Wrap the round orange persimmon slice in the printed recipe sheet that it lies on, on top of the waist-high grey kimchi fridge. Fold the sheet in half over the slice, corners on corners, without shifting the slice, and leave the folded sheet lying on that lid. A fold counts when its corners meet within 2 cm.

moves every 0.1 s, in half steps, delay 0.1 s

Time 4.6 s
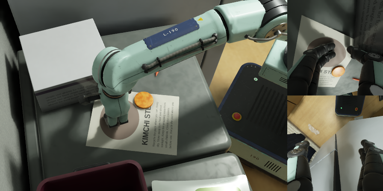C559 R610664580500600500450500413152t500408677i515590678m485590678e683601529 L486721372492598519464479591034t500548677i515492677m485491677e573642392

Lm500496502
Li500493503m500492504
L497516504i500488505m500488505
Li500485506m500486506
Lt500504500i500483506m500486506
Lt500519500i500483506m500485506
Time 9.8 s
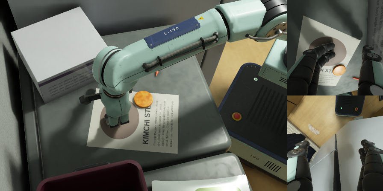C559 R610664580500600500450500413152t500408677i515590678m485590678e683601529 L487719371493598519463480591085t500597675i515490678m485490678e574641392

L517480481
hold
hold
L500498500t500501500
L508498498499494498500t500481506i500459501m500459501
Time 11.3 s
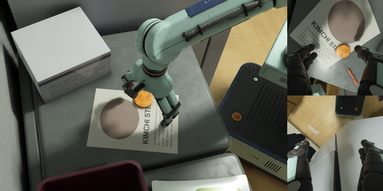C559 R610664580500600500450500413152t500408677i515590678m485590678e683601529 L513715377497600502421496561120t500572676i515429678m485429678e595619399

L512502516
hold
hold
L498514501502498499500
L499528503
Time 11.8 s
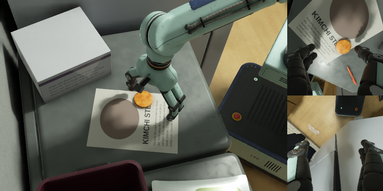C559 R610664579500600500450500413152t500408677i515590678m485590678e683601529 L515716380498600501418498557120t500572676i515429678m485429678e598617400

L499528503500498500500
L501520502
hold
hold
hold
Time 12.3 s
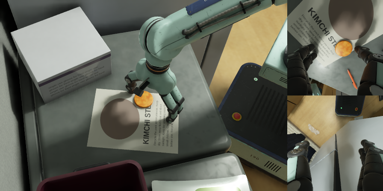C559 R610664580500600500450500413152t500408677i515590678m485590678e683601529 L515721381499600500417499556120t500572676i515429678m485429678e596618400

L499504503501496502500t500498500i500501500m500501500
L497504504501494502500t500494500i500505500m500505500
L498504505503492501500t500491500i500508500m500509500
L498504505503492501500t500490500i500511500m500511500
L496504505501490502500i500512500m500513500
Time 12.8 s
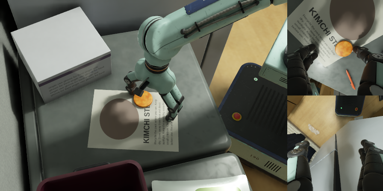C559 R610664580500600500450500413152t500408677i515590678m485590678e683601529 L515721381499600500415499552109t500565676i515433678m485433678e595618401

L496504505501492502500t500495500i500513500m500513500
L497504506501492502500t500496500i500513500m500513500
L497504506502492503500t500495500i500513501m500513501
L496504505502492503500t500505500i500501501m500501501
L496504505501492502500t500498500i500505500m500505500
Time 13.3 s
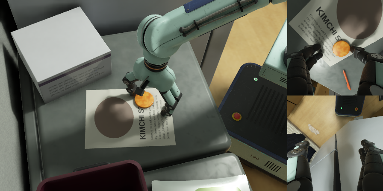C559 R611664580500600500450500413152t500408677i515590678m485590678e683601529 L514720382499600500411499546086t500557676i515449678m485449678e595618401

L494506506503492501500t500495500i500505500m500506500
L494506506503492501500t500493500i500507500m500507500
L496504505501490502500t500493500i500508500m500508500
L496504505501490502500t500494500i500508500m500508500
L495504503501492502500t500494500i500507500m500507500
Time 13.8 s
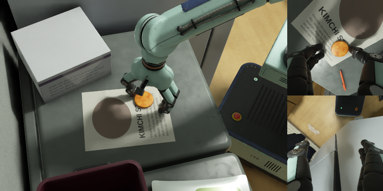C559 R610664580500600500450500413152t500408677i515590678m485590678e683601529 L513721383499600500408499538075t500552676i515455678m485455678e594619402

L495504503501492502500t500493500i500507500m500508500
L495504503501492502500t500493500i500508500m500508500
L495504503501492502500t500497500i500497501m500497501
Li500494501m500493501
Li500493501m500492501
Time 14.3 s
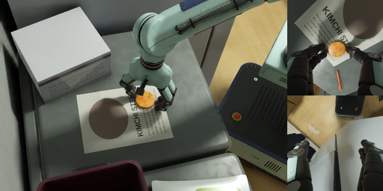C559 R610664580500600500450500413152t500408677i515590678m485590678e683601529 L511720384499600500405499532061t500544677i515461678m485461678e593619403

Li500494500m500493500
Li500495500
Li500496500m500495500
Lm500497501
hold
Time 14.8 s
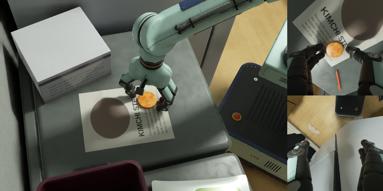C559 R610664580500600500450500413152t500408677i515590678m485590678e683601529 L511720384499600500405499531067t500545677i515455678m485455678e593619403

Li500498501
Li500499501m500499501
hold
Li500500501
L497506499
L495506498m500499500
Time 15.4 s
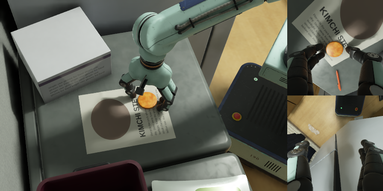C559 R610664580500600500450500413152t500408677i515590678m485590678e683601529 L511720384499600500405499531067t500545677i515455678m485455678e593619403

L495500498i500501500m500500501
L496492497m500501500
L497478499i500502500m500502500
L500466500
L501474502
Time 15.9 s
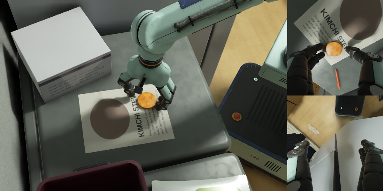C559 R610664580500600500450500413152t500408677i515590678m485590678e683601529 L510717384499600500405499531066t500545677i515455679m485455679e593619403

hold
hold
Lt500509500i500508499m500508499
Lt500521500i500515500m500515500
Lt500510502i500514500m500514500
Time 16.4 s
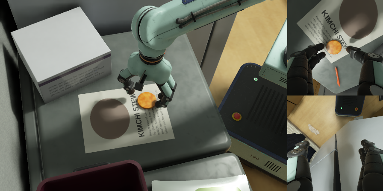C559 R610664580500600500450500413152t500408677i515590678m485590678e683601529 L510715384499600501405499531067t500550677i515460678m485460678e594618403

Lt500510501
Lt500508501
Lt500510501
Lt500509501
Lt500509500
